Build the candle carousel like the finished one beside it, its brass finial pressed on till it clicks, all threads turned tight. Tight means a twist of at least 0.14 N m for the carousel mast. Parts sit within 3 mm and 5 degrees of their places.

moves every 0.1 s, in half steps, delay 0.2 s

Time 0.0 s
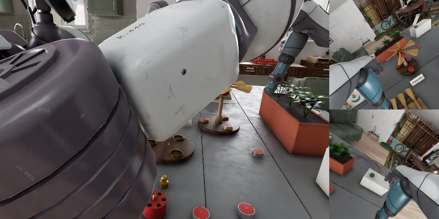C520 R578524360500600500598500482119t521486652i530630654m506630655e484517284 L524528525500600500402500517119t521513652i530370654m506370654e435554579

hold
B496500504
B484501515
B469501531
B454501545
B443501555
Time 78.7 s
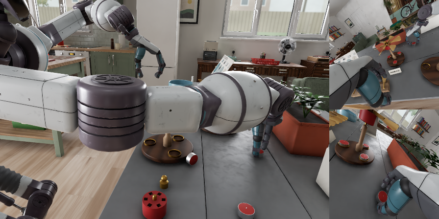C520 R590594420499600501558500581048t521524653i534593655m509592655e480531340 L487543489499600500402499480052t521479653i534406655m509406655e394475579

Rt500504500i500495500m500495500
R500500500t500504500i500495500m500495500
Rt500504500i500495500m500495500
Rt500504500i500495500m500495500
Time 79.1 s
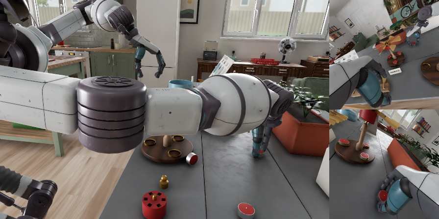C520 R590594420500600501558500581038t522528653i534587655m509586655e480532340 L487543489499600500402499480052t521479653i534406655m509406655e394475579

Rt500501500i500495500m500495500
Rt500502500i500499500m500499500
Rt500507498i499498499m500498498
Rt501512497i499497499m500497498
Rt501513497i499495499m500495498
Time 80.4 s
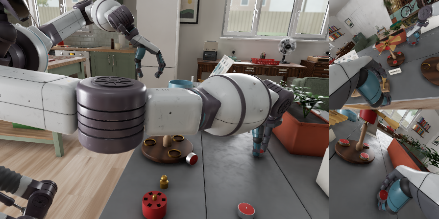C520 R590594419500600501558500581030t522532653i533582654m509582654e480532340 L487543489499600500402499480052t521479653i534406655m509406655e394475579

R440434515500472500500e490468463
R409446521500458500500e487480454
R388468525500450500500e483498449
R382486527501450502500e480506451
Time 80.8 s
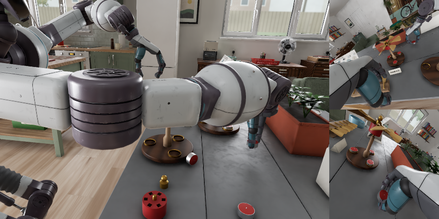C520 R582585421500600500547500588030t522532653i533582654m509582654e479528336 L487543489499600500402499480052t521479653i534406655m509406655e394475579

R377500530501448504500e481512460
R377502530499448503500e489512472
R377502530499448503500e489514476
R377502530499448503500e491514482
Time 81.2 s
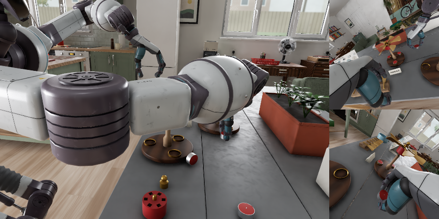C520 R561582426501600501519499598030t522532653i533582654m509582654e475528325 L487543489499600500402499480052t521479653i534406655m509406655e394475579

R377500530501448504500e492514488
R379504531501450504500e497514495
R394518528499456503500e500514500
R416530521499464503500
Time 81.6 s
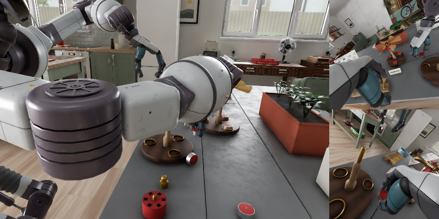C520 R536581432501600500483500599030t522532653i533582654m509582654e473530321 L487543489499600500402499480052t521479653i534406655m509406655e394475579

R453524512499480503500
R482510505t499511498
R498502501501498502500
hold
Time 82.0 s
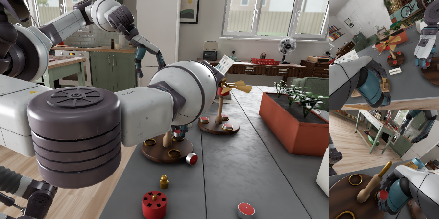C520 R519585436500600500459500591030t522532653i533582654m509582654e473533320 L487543489499600500402499480052t521479653i534406655m509406655e394475579

R500502500499500503500
hold
hold
R500506500
